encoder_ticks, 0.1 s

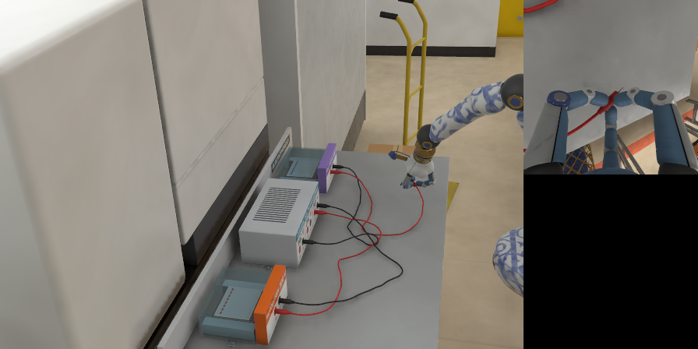R joints -21 22 -40 118 -14 28 122, 488 -195 51, 19 -42 -89, -61 -76 23, 11, tips 0 -13 132, 11 7 131, -12 8 132. Torso joints 508. Base. Camera 363 1726 1109, 28 -84 -47, -96 -28 -7
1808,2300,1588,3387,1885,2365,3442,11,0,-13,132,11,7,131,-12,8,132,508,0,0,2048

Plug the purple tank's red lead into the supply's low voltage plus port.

1808,2301,1588,3387,1885,2365,3443,0,0,-7,128,11,6,131,-5,0,126,508,0,0,2048
